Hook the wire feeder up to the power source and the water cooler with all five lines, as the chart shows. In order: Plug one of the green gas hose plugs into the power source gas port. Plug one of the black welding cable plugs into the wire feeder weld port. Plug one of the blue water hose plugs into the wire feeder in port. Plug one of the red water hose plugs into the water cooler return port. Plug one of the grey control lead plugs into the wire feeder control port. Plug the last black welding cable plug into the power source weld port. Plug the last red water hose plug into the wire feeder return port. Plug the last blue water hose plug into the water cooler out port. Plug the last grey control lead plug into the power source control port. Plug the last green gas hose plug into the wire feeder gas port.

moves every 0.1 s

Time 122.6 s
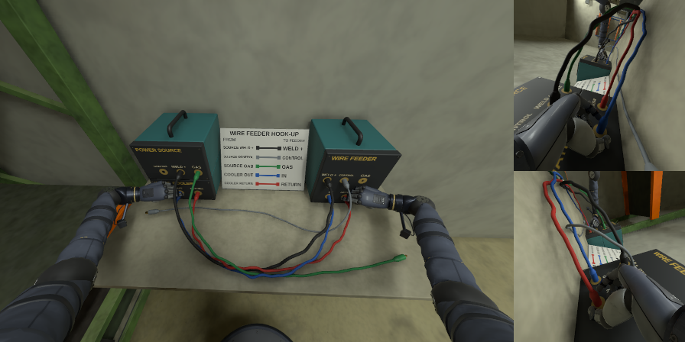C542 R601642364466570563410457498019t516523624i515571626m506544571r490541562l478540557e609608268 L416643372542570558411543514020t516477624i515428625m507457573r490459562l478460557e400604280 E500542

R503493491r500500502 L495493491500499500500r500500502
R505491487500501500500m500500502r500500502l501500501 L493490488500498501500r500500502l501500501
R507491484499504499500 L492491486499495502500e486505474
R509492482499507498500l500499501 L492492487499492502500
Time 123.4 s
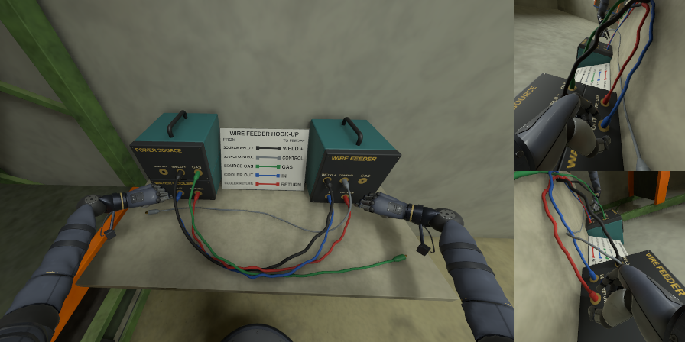C542 R608638351484574565408465518019t516523624i515571626m506544574r490541566l479539560e615611244 L409638364521575563407535489020t515478624i515428625m507457574r490460566l478461560e391609258 E500542

R511500482498515495500 L493500494498483505500
R510501482498515495500 L492500494499483505500
R510501483498515495500 L493501494499484505500
R511501483498515495500 L493501495498484505500
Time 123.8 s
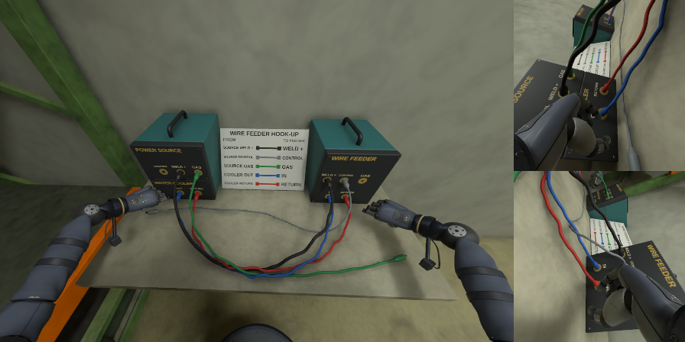C542 R614638343506577564413473540019t516523624i515571626m506544574r490541566l479539560e616611229 L405639361498577564411527465020t515478624i515428625m507457574r490460566l478461560e388610246 E500542

R511500483498515495500 L493501495498483505500
R510501483498515496500 L493501495498483505500
R510501483497515495500 L493501495498484505500
R510501482497515495500 L493501495498484505500
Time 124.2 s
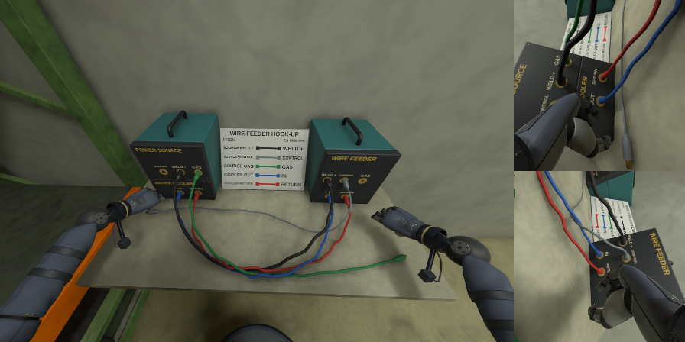C542 R619638335526578557423481561019t516523624i515571626m506544574r490541566l479539560e616609217 L400639359477578558421519442020t515478624i515428625m507457574r490460566l478461560e386608240 E500542

R508501482498515495500 L493501495498483505500
R506502482498515495500 L493501496498483505500
R505503481498515495500 L492501496498483505500
R503503481497515495500 L492501497498483505500
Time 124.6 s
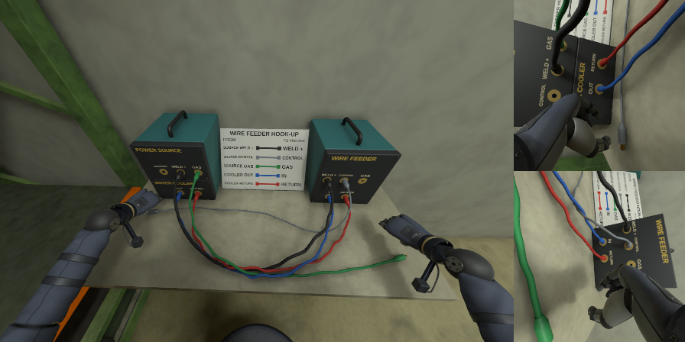C542 R623639327541577549436487575019t516523624i515571626m506544574r490541566l479539560e609612209 L397639357460577549435513426020t515478624i515428625m507457574r490460566l478461560e393615239 E500542

R502503481497515494500 L492502499497483506500
R502504480497515494500 L492503501497483506500
R502504480497515495500 L493505504498483505500
R503503481498515495500 L494506505498483505500
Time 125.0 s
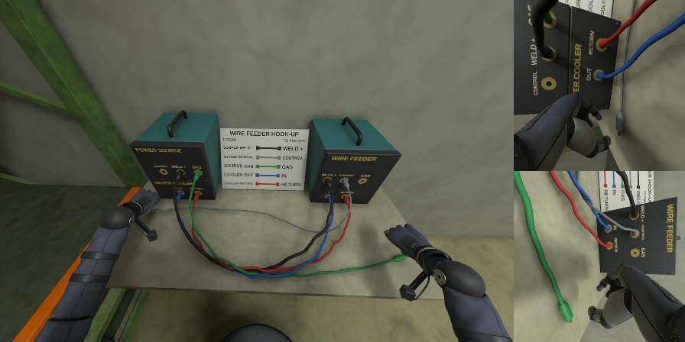C542 R624640317559574532457495590019t516523624i515571626m506544574r490541566l479539560e595620204 L392641356441575532458506409020t515478624i515428625m507457574r490460566l478461560e405623243 E500542

R503502483498513495500 L495506506498485505500
R502502485498511496500 L496505506498488505500
R501502489498508497500 L497503504498491504500
R500501494499505498500 L499502503499494502500
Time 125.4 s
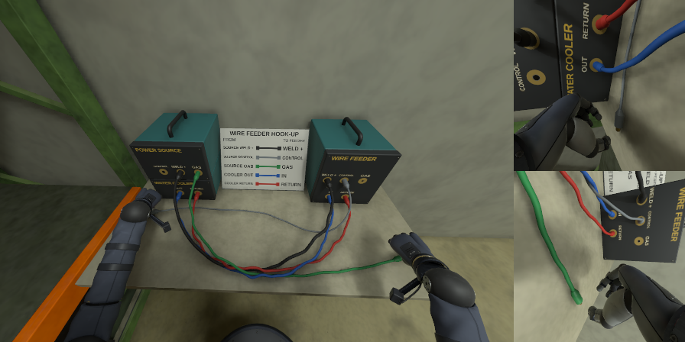C542 R626641309567571519472500596019t516523624i515571626m506544574r490541566l479539560e584624203 L390643358432571517476501403020t515478624i515428625m507457574r490460566l478461560e414627250 E500542

hold
R500500499 L500500500
hold
hold
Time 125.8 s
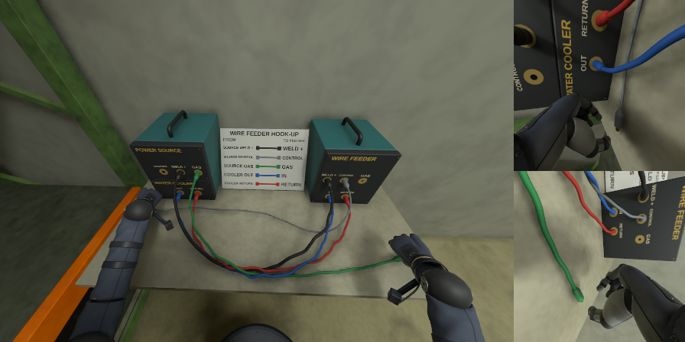C542 R626641309568571518474500597019t516523624i515571626m506544574r490541566l479539560e582625203 L390643358431571515479500402020t515478624i515428625m507457574r490460566l478461560e415627251 E500542

hold
R501503501 L501501501500498500500
R501506501 L502502501500494499500
R501510501 L503503502499490497500
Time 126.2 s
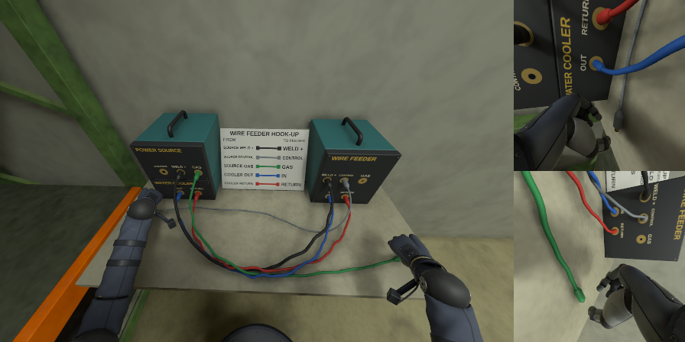C542 R626643309568571518474500597019t516523624i515571626m506544574r490541566l479539560e582625203 L390644358431572511485501401020t515478624i515428625m507457574r490460566l478461560e417627252 E500542

R502513500 L503504503499487496500
R502513500 L504505504500485496500
R501512500 L505505504500484497500
R500510500e491503501 L505507503500486497500
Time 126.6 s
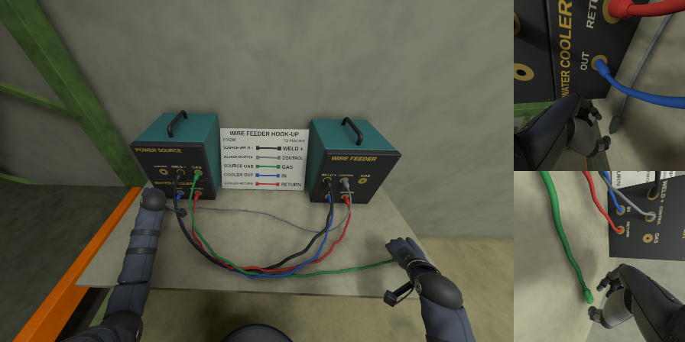C542 R627648309568571518474500597019t516523624i515571626m506544574r490541566l479539560e581625203 L392646359435576496507500400020t515478624i515428625m507457574r490460566l478461560e426628260 E500542

R500509500e491503501 L504509502500490498500
R499508500e496501500 L501512501499494499500e501499504
R499508500e498500499 L500512500e496499500
R500506500e498500500 L499510499e498500498
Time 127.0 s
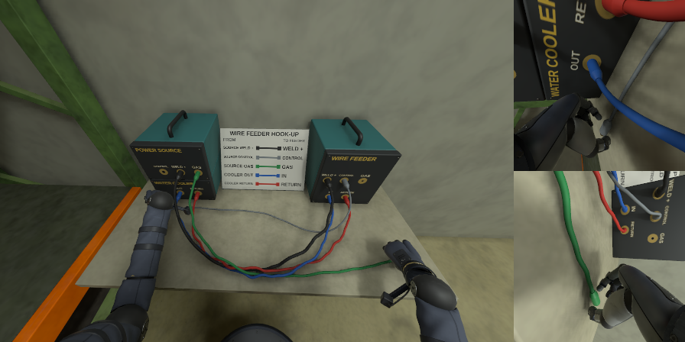C542 R627652309568571518474500597019t516523624i515571626m506544574r490541566l479539560e578626203 L393651359437577490515499401020t515478624i515428625m507457574r490460566l478461560e428628262 E500542

R500503500e499500500 L500507500
R500501500 L501503500
L501501500
hold
hold
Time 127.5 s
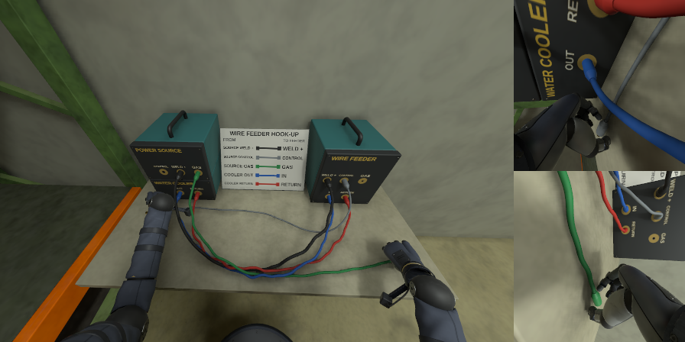C542 R627653309568571518474500597019t516523624i515571626m506544574r490541566l479539560e578626203 L393653359437577490515499401020t515478624i515428625m507457574r490460566l478461560e428628262 E500542

hold
Rt499504500i499495500 Lt500496500i500505500
hold
Rt500504500i500494500 Lt500496500i500505500
Rt500504500i501494500 Lt500496500i500506500
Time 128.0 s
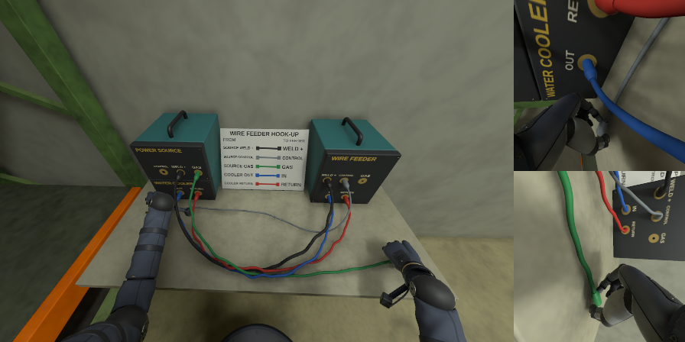C542 R627653309568571518474500597013t515527624i515566626m506544574r490541566l479539560e578626203 L393653359437577490515499401014t515474624i515433626m507457574r490460566l478461560e428628262 E500542

Ri501494500
Rt500503500i501494500 Lt500496500i501506500
Rt500503500i500494500 Lt500496500i501506500
Rt500504500 Li501504500
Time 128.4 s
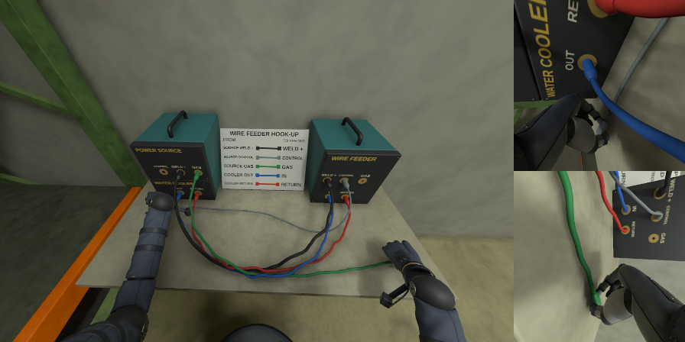C542 R627653309568571518474500597007t515530624i516560626m506544574r490541566l479539560e578626203 L393653359437577490515499401008t515471625i516439626m507457574r490460566l478461560e428628262 E500542

Rt501510497i502489496m500500499r500500499l500500499 Lt501491497i502511496m500500499r500500499l501499499
Rt502521492i504478490m500500497r500500497l501500497 Lt502479493i503522491m500500497r500500497l501500497
Rt503530487i506470484 Lt503470487i505530485
Ri505472486m500500497r500500497l501501497 Li505528486m500500497r500500497l501500497
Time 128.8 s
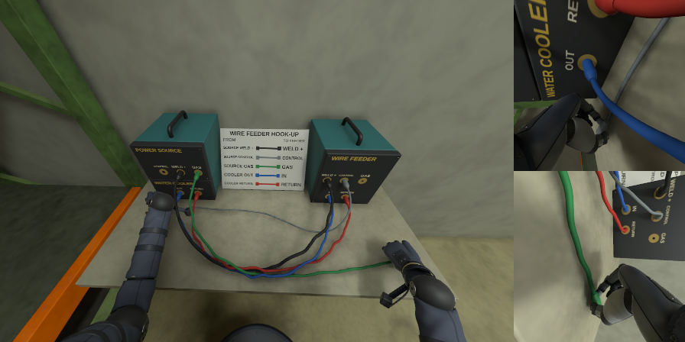C542 R627653309568571518474500597005t515531624i516558625m507544572r490541564l479539557e578626203 L393653359437577490515499401006t515469624i516441625m507456572r490460563l479461557e428628262 E500542

R500498500i506471486m500500497r500500497l501500497 L498499499t504470488i506529486m500500497r500500497l501499497
R499495500t504530488m500500497 L496497498500502499500m500500497
R498491500499499500500t504529488i505471485m500500497r500500497l500500498 L492493495499505499500m500500497r500500497l500500498
R497486500499497500500 L488490491498507498500m500500497r500499497l500500498
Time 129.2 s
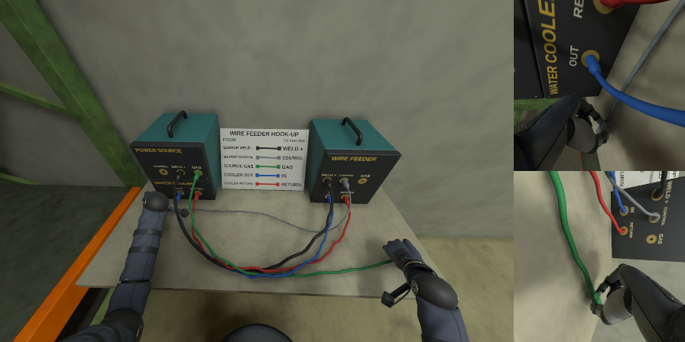C542 R626650309568571518473501596004t515532624i516558625m507544568r490540560l479539554e579626203 L390650358437577492510498400005t515469624i516441625m507456568r490460560l479461554e426628260 E500542

R495483502498495500500m500500497r500500497l500500498 L485488487498510497500
R495480505498494500500 L485487483498513497500m500500497r500499498l500499498
R495480510497491501500m500500497r500501498l500501498 L487488478497515498500
R494481514497489502500 L491491475497516498500m500500497r500499498
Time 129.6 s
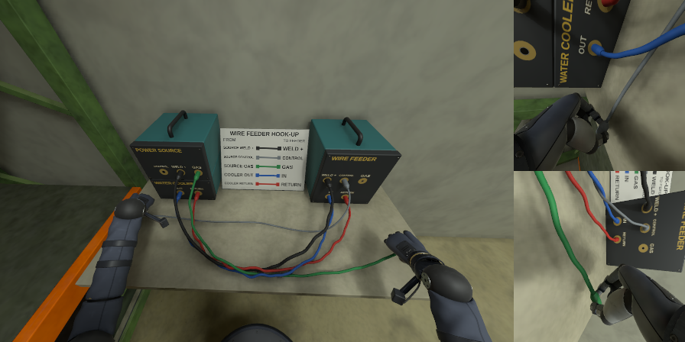C542 R624642313565572524462504592004t515532624i516558625m507544565r491541558l479540552e589623204 L385645350439579502489494401005t515469624i516441625m507456565r490459557l479460552e415627251 E500542

R494483518497487502500m500500497r499501499 L494492475497517497500
R495483519496486501500 L495491475497517497500m500499498r499499499l500499499
R495483519496486501500m500501498r499501499l500501499 L498489479498517497500
R495484520497486502500 L501487486499518497500
